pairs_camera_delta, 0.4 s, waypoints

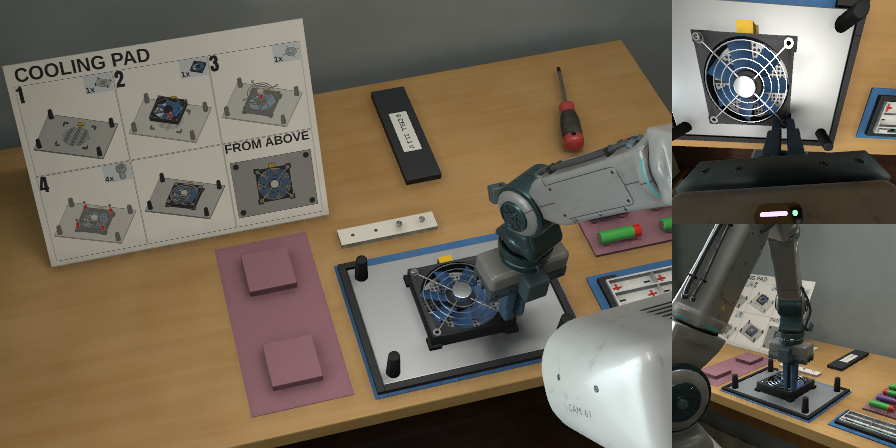R 239 114 1370, 1 63 77, 93 -30 23, 7. Base. Camera 1181, -1 -64 -77

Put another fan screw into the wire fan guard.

position x=+0 y=+3 z=+3 rotation rx=-0.1 ry=+0.0 rz=+0.0 grip=-7 | base forward=+0 left=+0 turn_left=+0.0
